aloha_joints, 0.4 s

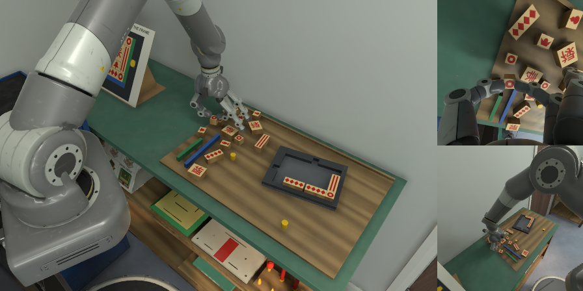R joints -33 51 3 91 -20 43 79, 562 328 72, 4 -4 -100, 65 -76 6, 16, tips 0 -22 158, 30 109 169, 0 18 160, -30 110 168. Torso joints 838. Camera 124 -485 805, 36 64 -68, 87 -49 0
[-0.570, 0.892, 0.045, 1.594, -0.347, 0.759, 1.387, 0.11, 0.000, -0.022, 0.158, 0.030, 0.109, 0.169, 0.000, 0.018, 0.160, -0.030, 0.110, 0.168, 0.838]

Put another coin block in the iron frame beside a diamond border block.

[-0.392, 0.818, 0.041, 1.735, -0.315, 0.674, 1.264, 0.01, 0.000, -0.020, 0.157, 0.030, 0.108, 0.169, 0.000, 0.015, 0.159, -0.030, 0.108, 0.169, 0.838]
